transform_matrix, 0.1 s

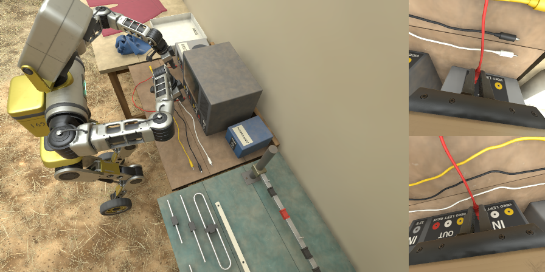R 489 42 856, 40 4 -92, -9 100 0, 10. L 507 277 857, 40 1 -92, -2 100 0, 10. Base. Camera 315 -667 1732, 22 46 -86, 95 -31 7
right matrix: -0.912 -0.086 0.400 0.489 -0.077 0.996 0.038 0.042 -0.402 0.004 -0.916 0.856; gripper: 0.010
left matrix: -0.918 -0.019 0.396 0.507 -0.018 1.000 0.007 0.277 -0.396 -0.001 -0.918 0.857; gripper: 0.010
base: 0.000 0.000 0.000

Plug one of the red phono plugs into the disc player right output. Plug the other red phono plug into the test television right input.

right matrix: -0.912 -0.088 0.402 0.495 -0.078 0.996 0.041 0.045 -0.404 0.006 -0.915 0.849; gripper: 0.000
left matrix: -0.918 -0.019 0.396 0.513 -0.018 1.000 0.006 0.276 -0.396 -0.001 -0.918 0.850; gripper: 0.000
